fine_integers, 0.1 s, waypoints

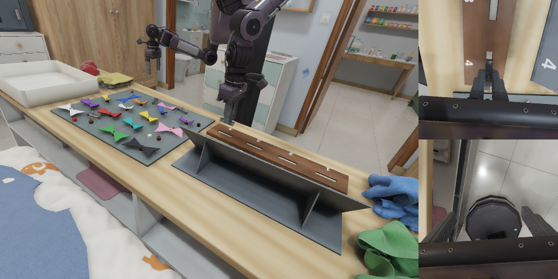R 442 -110 835, 0 0 -100, -26 -96 0, 110. L 64 510 859, 0 0 -100, 59 81 0, 11. Base. Camera 184 1130 1157, -9 -84 -53, -99 3 12
44211,-10982,83529,31121,-4164,-34,11000,6403,51043,85946,-9663,-29885,-2,1098,0,0,0

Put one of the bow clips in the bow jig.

44215,-10963,83534,31154,-3999,-42,11000,6372,51071,83710,-9596,-29837,-87,128,-10,4,-1
